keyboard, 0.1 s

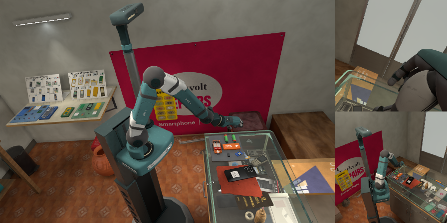R 282 838 881, 32 89 32, 94 -27 -19, 27, tips 15 17 124, 15 76 126, 6 44 74. Base. Camera 2043, -8 61 79, 99 13 0

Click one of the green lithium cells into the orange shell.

> a7 f23 w16 q2 j1
